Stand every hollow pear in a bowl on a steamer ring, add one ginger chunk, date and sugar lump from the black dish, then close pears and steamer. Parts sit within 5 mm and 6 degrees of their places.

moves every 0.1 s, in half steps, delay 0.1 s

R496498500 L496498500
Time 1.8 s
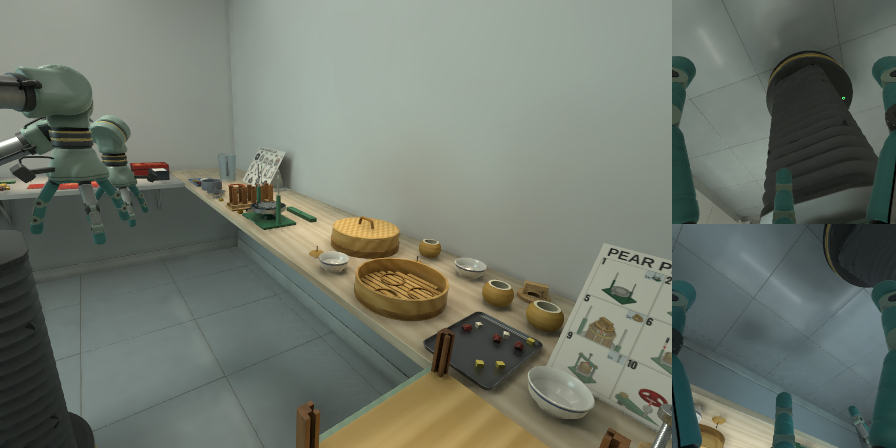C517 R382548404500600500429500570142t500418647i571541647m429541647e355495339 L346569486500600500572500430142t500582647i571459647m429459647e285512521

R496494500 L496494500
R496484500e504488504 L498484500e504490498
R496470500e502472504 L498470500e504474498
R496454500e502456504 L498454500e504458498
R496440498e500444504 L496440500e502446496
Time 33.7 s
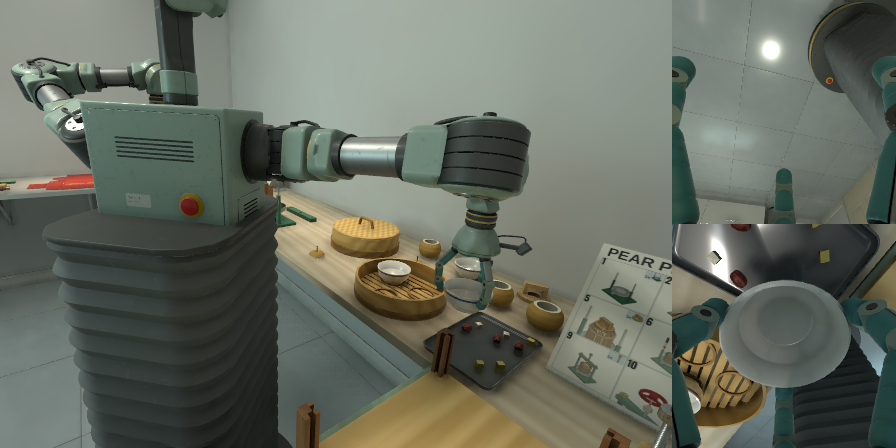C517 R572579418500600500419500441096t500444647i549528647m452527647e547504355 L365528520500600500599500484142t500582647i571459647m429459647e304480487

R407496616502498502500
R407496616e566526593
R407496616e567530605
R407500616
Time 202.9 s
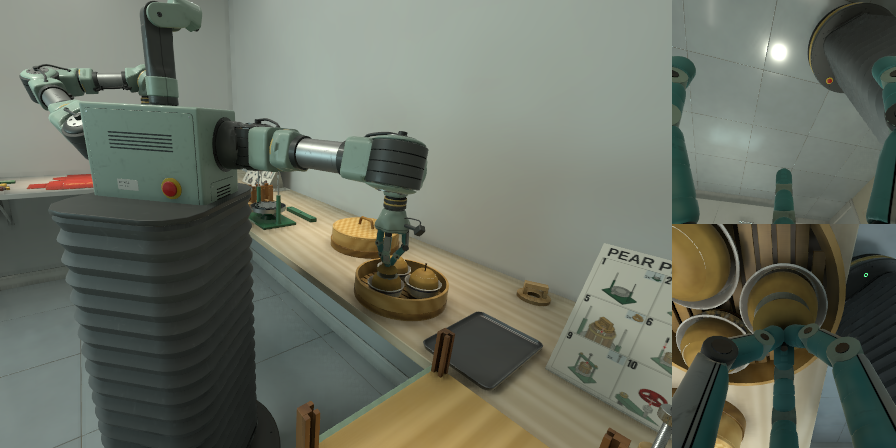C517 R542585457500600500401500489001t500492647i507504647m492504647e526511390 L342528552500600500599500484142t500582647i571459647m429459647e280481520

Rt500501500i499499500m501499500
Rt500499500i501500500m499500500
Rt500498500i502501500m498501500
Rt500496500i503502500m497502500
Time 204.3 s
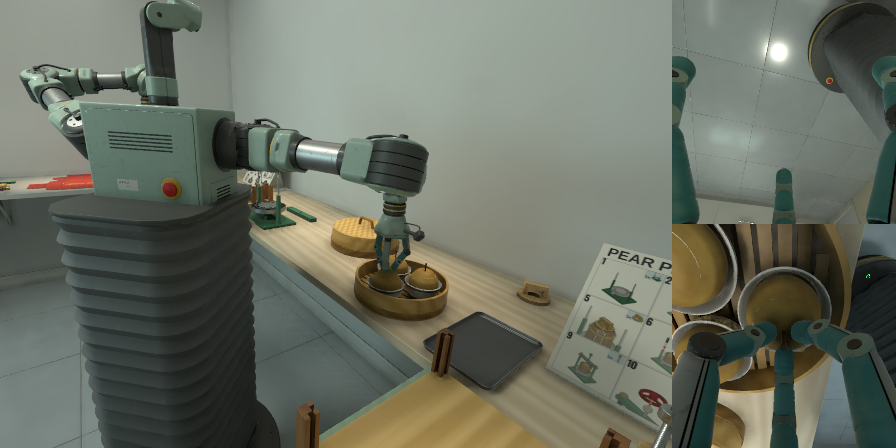C517 R542587457500600500401500489016t500484647i514508647m486508647e526511390 L342528552500600500599500484142t500582647i571459647m429459647e280480520

R498464500
R498450510500498500500
R497436524500496500500t500497500i503502500m497501500
R496432554498492500500t500488500i510506500m490506500e534486545
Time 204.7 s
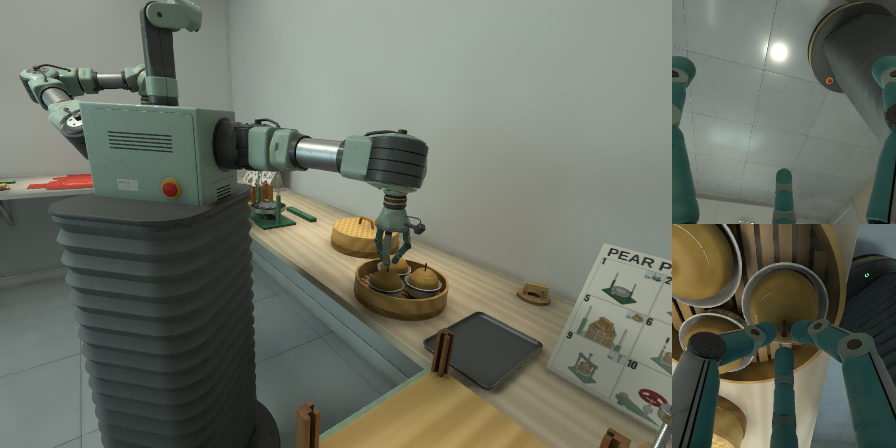C517 R542579459500600500401500488019t500482647i515509647m485509647e526509391 L341528552500600500599500484142t500582647i571459647m429459647e280480520

R496434586498488500500
R495446616500484500500
R492458636500482500500m496502500
R490472647500480500500
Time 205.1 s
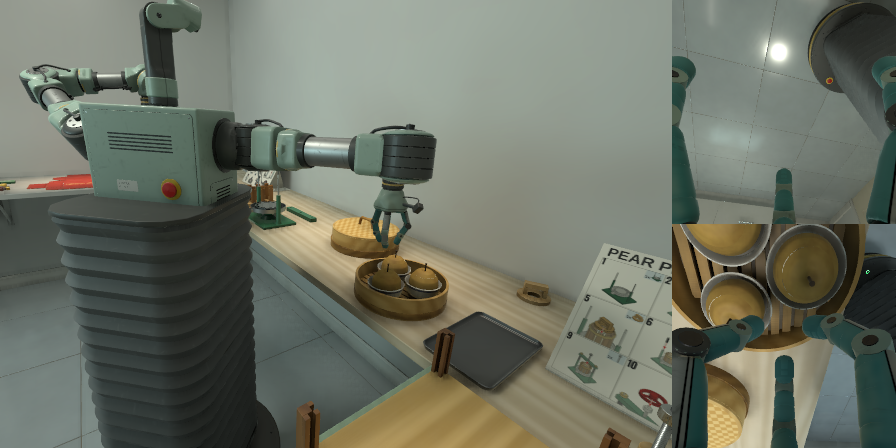C517 R541571477501600500402501480039t500472647i524513647m476514647e535507404 L342528553500600500599500484142t500582647i571459647m429459647e280481520

R490484651500480500500i501501499
R490492651500480500500
R490496651500480500500
R490498651502478500500
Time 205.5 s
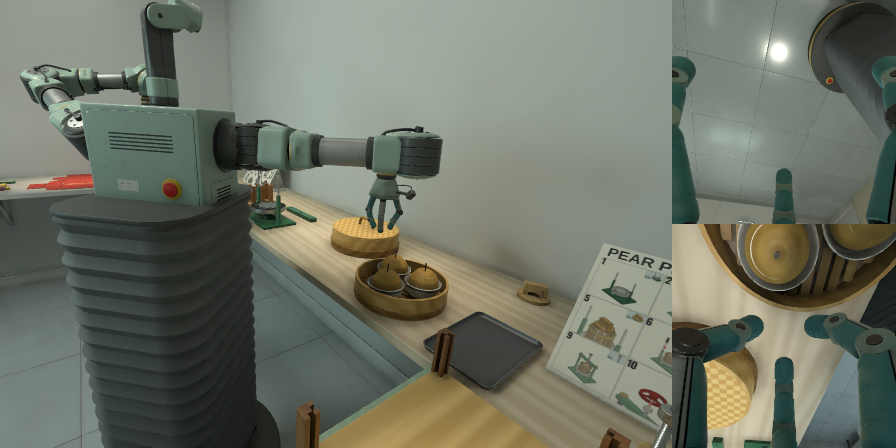C517 R540570501500600499405500469040t500472647i524514646m476514647e544509428 L342528553500600500599500484142t500582647i571459647m429459647e280481520

R491498653502478500500
R491498653502478500500e507516658 Le502500504
R491496653500480500500
R490496651500480500500
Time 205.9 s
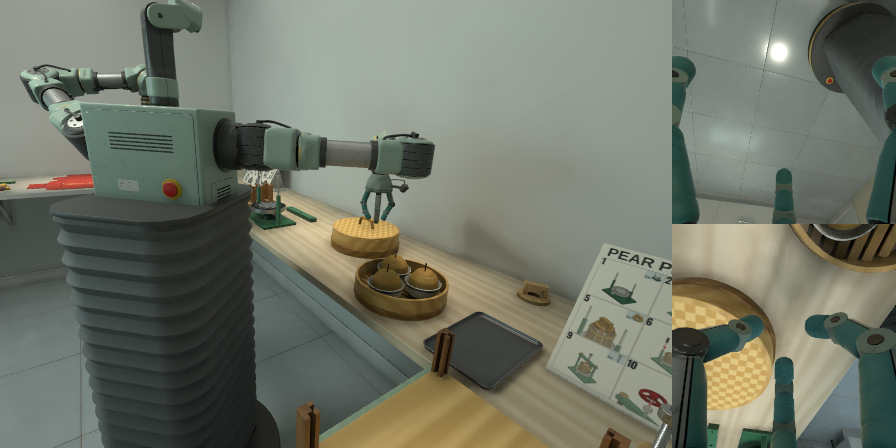C517 R539570525500600499409499459040t500472647i524514646m476514647e546512452 L342528553500600500599500484142t500582647i571459647m429459647e280481520

R490496651500480498500
R490496651502478498500
R490496651502478500500
R490496645502480500500
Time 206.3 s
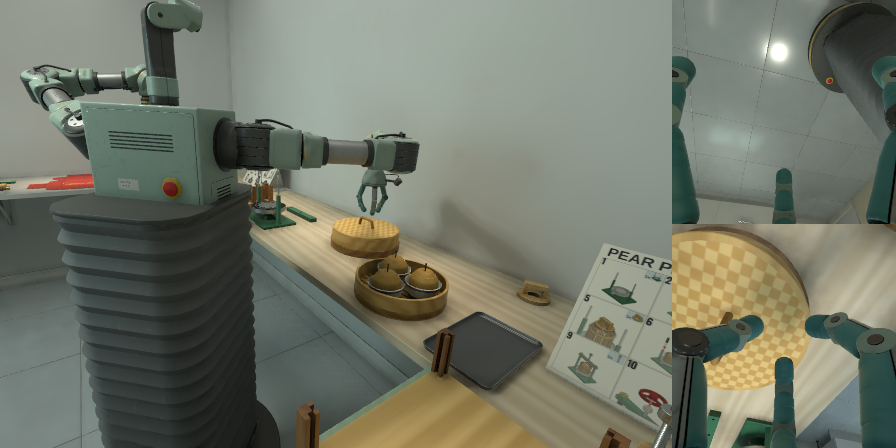C517 R538570546500600499414499450040t500472647i524514646m476514647e542513476 L341528553500600500599500484142t500582647i571459647m429459647e280481520

R492496632502482500500
R493496604502486498500
R495496574502490498500
R496496542
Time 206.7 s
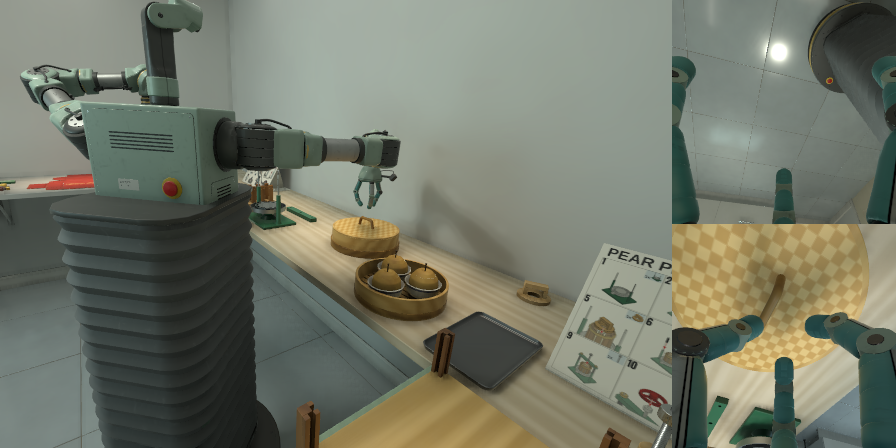C517 R537570565500600499418499442040t500472647i524514646m476514647e534513494 L341529553500600500599500484142t500582647i571459647m429459647e280481520

hold
hold
hold
hold
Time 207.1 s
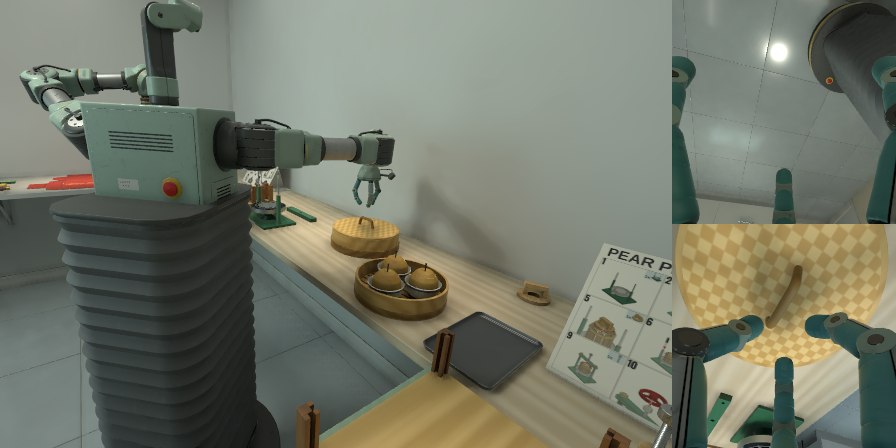C517 R537570567500600500419500442040t500472647i524514646m476514647e533512497 L341528552500600500599500484142t500582647i571459647m429459647e280481520

hold
R498512498
R498530496
R500558494500498500500
R500580494
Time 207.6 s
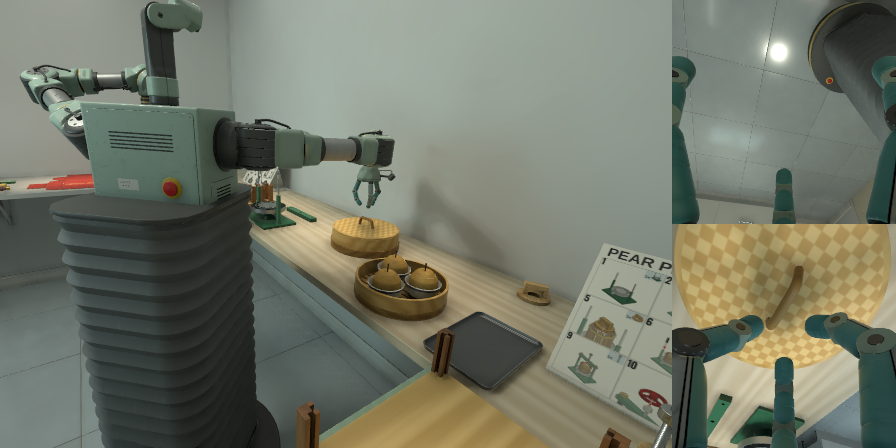C517 R537573567500600500419500441040t500472647i524514646m476514647e532515497 L341528553500600500599500484142t500582647i571459647m429459647e280481520

R500586494
R498580494
R498560496
R498540496
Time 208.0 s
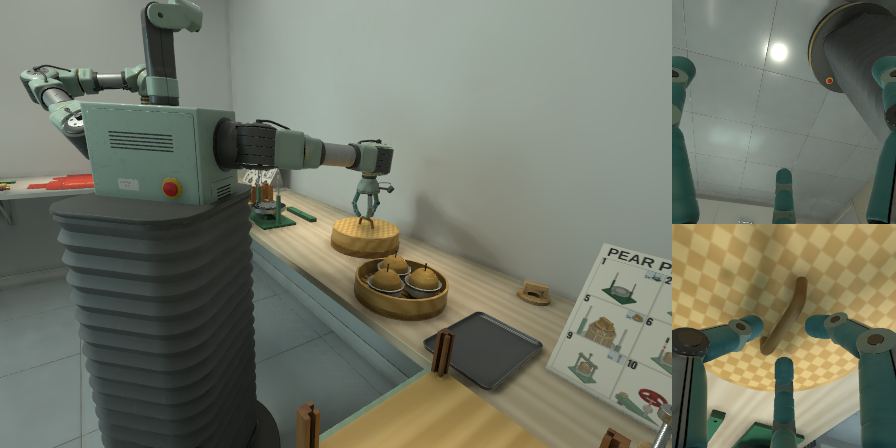C517 R537587567500600500419500441040t500472647i524514646m476514647e532521497 L341528553500600500599500484142t500582647i571459647m429459647e280481520

R498522496
hold
hold
R500498498t500505500i497498500m504497500
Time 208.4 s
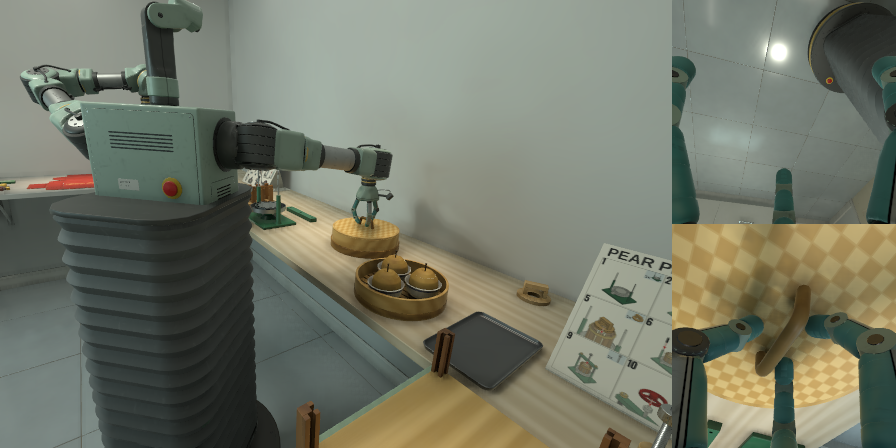C517 R537590567500600500419500441040t500472647i524514646m476514647e532523496 L341528552500600500599500484142t500582647i571459647m429459647e280481520

Ri496498500m505497500
Rt500505500i496498500m505497500
Rt500505500i496498500m505497500
Rt500505500i496498500m505497500
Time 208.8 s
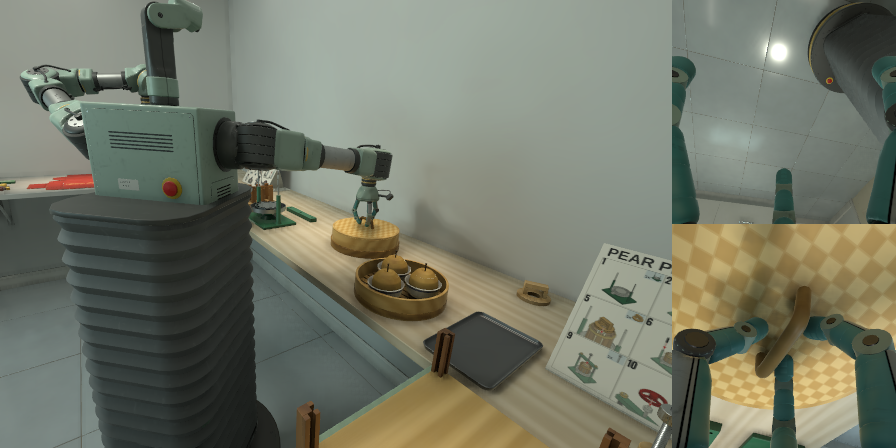C517 R537590567500600500419500441030t500478647i521512646m480511647e532523497 L341528553500600500599500484142t500582647i571459647m429459647e280481520

Rt500505500i496498500m505497500
Rt500505500i496498500m505497500
Rt500505500i496497500m505497500
Rt500505500i496497500m506497499
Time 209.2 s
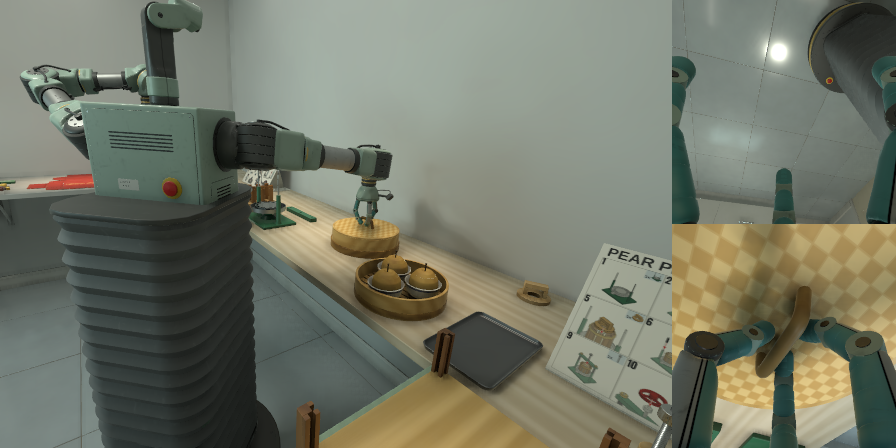C517 R537590567500600500419500441018t500484647i516510647m486508647e532523497 L341528553500600500599500484142t500582647i571459647m429459647e280481520

Rt500505500i496497500m506497499
Rt500505500i496498500m505497500
Rt500505500i496498500m504497500
Rt500506500i496498500m504497500
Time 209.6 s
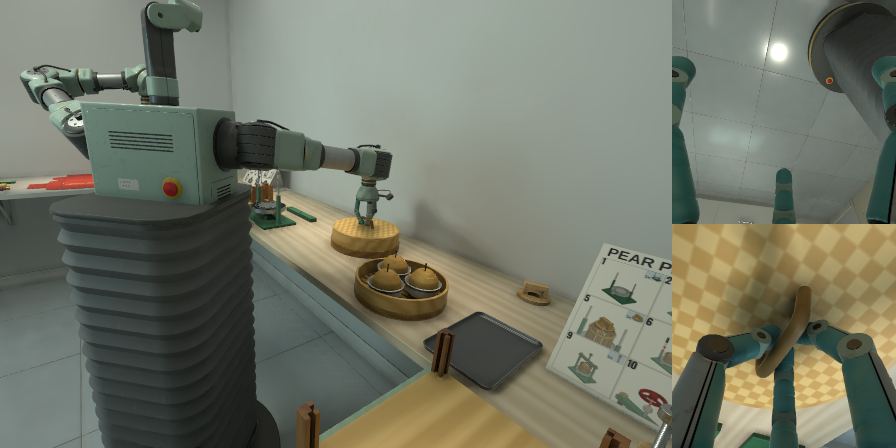C517 R537590567500600500419500441004t500490647i511506647m493504647e532523497 L341528553500600500599500484142t500582647i571459647m429459647e280481520

Rt500500499i496497500m504498500
Ri495497500
Ri495497500
Rt500503499i498499499m504498498
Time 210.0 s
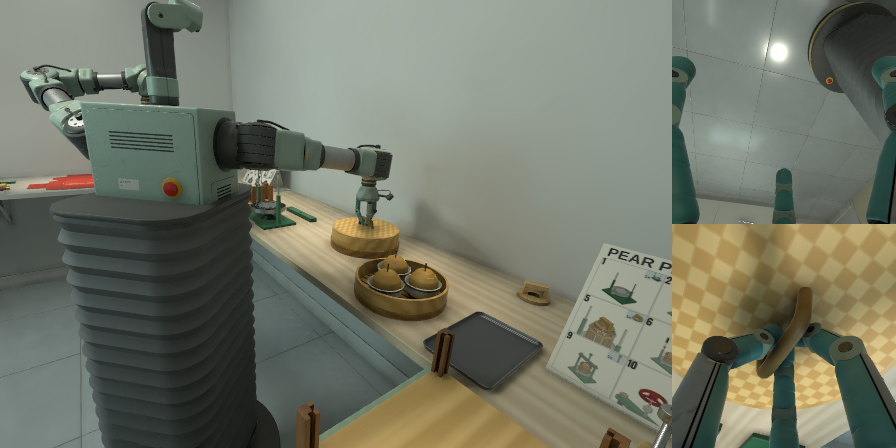C517 R537590567500600500419500441001t500490647i508504647m494503648e532523497 L341528553500600500599500484142t500582647i571459647m429459647e280481520

Rt500507498i494497496m508496495
Rt500510496i490495493m512493492
Rt500510495i489494492m513493491
Rt500510495i489494493m513492492
hold
hold
R498494496
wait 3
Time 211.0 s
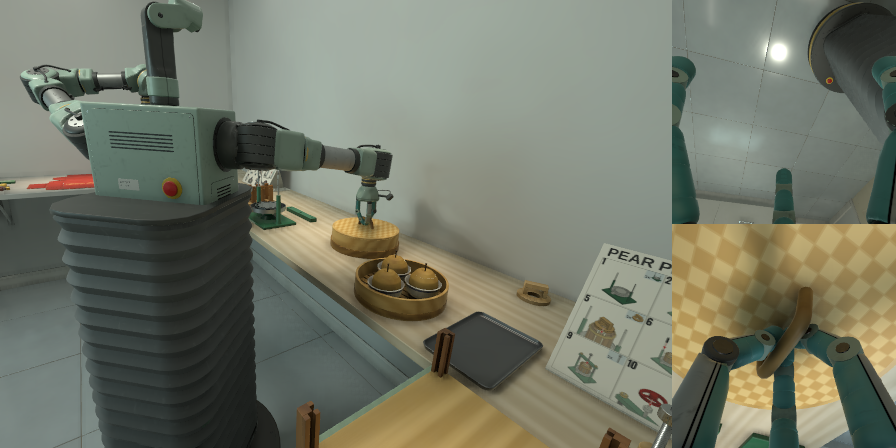C517 R537590567500600500419500441000t500492647i507503646m495503647e532523496 L341528553500600500599500484142t500582647i571459647m429459647e280481520

R498482496
R498468496
R498438498
R498410498
R498380498
